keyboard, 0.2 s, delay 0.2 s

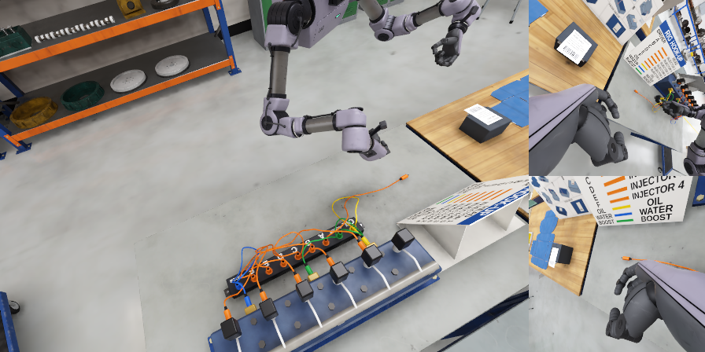R 325 707 672, 33 32 89, 50 74 -45, 12, tips 16 27 108, 23 65 109, 5 43 74, -11 40 66, -27 38 59. L 612 619 1002, -92 18 -35, -37 -70 61, 13, tips 16 -27 108, 23 -66 110, 5 -44 74, -11 -40 66, -27 -38 59. Base. Camera 893, -11 79 60, 99 13 0

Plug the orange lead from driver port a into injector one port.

L> x1 B 12 27 3.1
